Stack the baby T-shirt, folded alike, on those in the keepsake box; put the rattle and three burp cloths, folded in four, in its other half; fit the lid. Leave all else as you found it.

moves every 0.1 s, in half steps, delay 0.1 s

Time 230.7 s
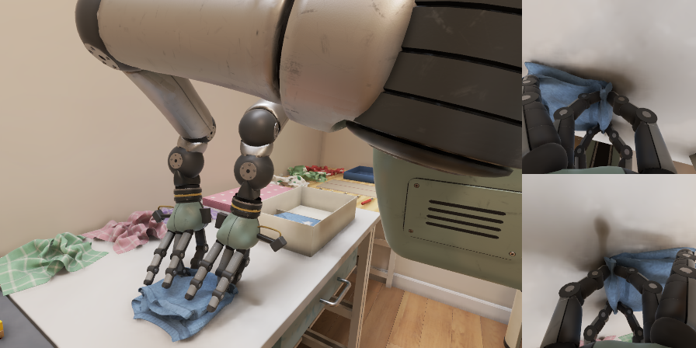C512 R485583382484598492455485412002t500494644i523595636m500514645r477597634e524475445 L464584393511597479547514587003t500505644i523404634m500484645r477404635e456476344

R502500498t500517491i500494504r500493505 L500502498t500482490i500507505r500506505
R502496498i500493504r500494504 L500498498i500507504r500504503
R502490498i500494504 L500492496i500504503r500503502
R500484498i500495503r500496503 L500486496i500505503r500501501
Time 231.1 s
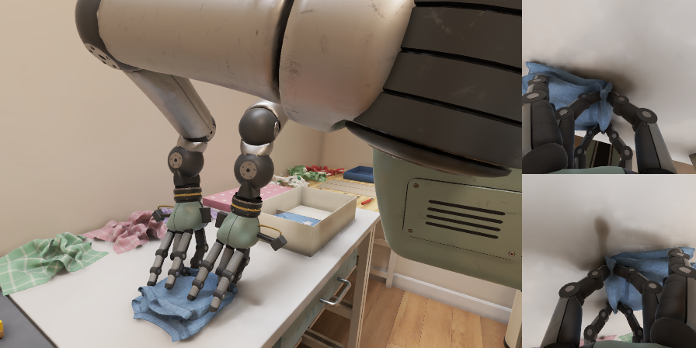C512 R485582382484598492455486412002t500494644i523587641m500513645r477589640e524475445 L464583393511597479547514587003t500505644i523412640m500484645r477410640e456476344

R500480496i500496502r500496502 L500480496
R500476496i500498501r500497501 L500474496i500501501
R500474496i500499501r500499500 L500472496i500501501
R500474496i500498501r500497502 L500474496i500501500
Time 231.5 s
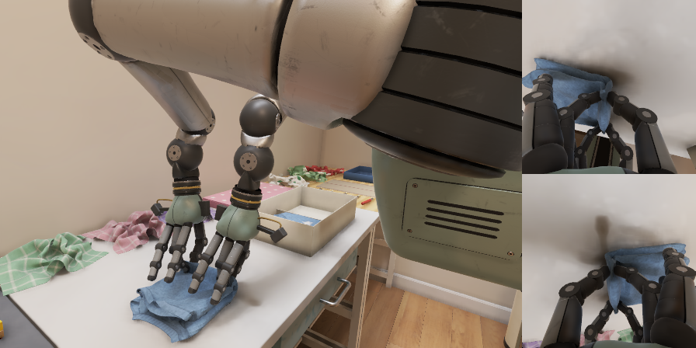C512 R485578381484598492455486412002t500494644i523583643m500513645r477585642e525472445 L464579392511597479547514587003t500505644i523414642m500484645r477412641e455473342

R498476496i500499500r500495503 L501474494i500498498
R499476494i500501499r500496502 L499474494
R499478494i500499500r500499500 L499476494
R499480494i500498501r500499500 L499478494
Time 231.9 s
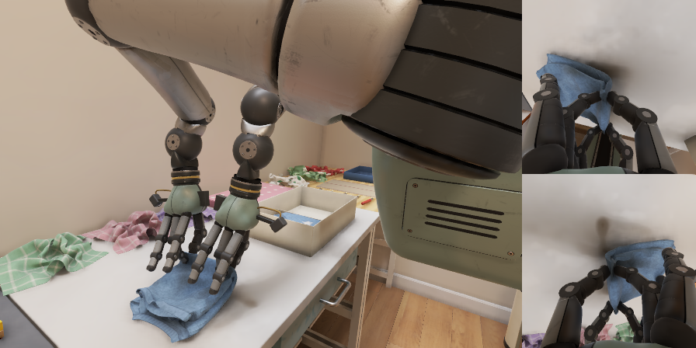C512 R484572380484598492455486412002t500494644i523582644m500513645r477581644e526469445 L463573392511597479547514587003t500505644i523417644m500484645r477412641e455470340

R500486496i500497501r500498500 L501484494
R500490496r500497501 L500488496
Ri500498501
hold
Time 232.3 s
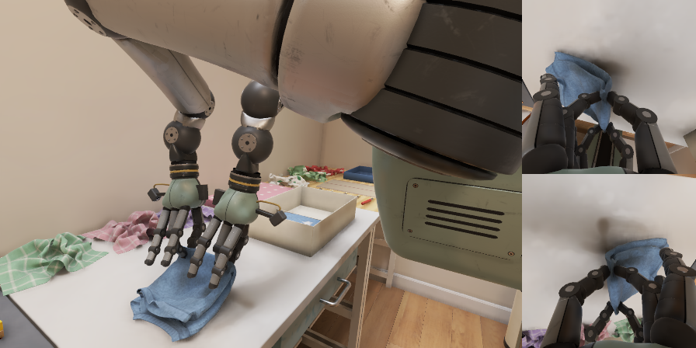C512 R484570380484598492455486412002t500494644i523579645m500513645r477579645e526467444 L463570391511597479547514587003t500505644i523417644m500484645r477412641e455467339

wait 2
R502498498
R500494496 L502496496
R499490494502498500500 L501490494e502488496
R497484490 L497482490502500500500e505474490
